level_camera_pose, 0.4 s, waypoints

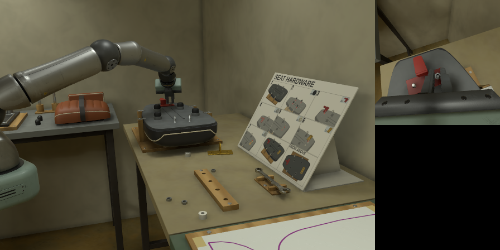R -90 293 1623, 1 75 66, 100 -1 0, 12. Base. Camera 418, -1 25 97, 100 4 0
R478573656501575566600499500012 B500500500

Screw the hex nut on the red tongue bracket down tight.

R477574656524576561593499464000
